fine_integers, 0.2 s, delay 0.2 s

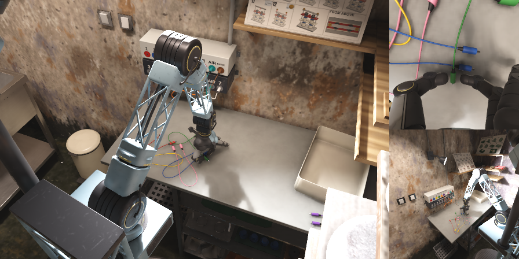R 620 7 16, 4 -1 -100, 97 -25 4, 24, tips 0 -24 158, 30 125 157, 0 23 160, -30 125 157. Base. Camera -249 -486 1239, 59 37 -72, 52 -85 -2
61986,653,1615,24593,19070,366,2360,0,-2431,15837,3034,12477,15697,0,2260,15987,-3034,12511,15657,0,0,0

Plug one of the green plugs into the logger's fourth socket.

61993,581,172,24582,19059,424,2370,0,-2419,15843,3034,12399,15746,0,2271,15979,-3034,12501,15666,20,0,-4
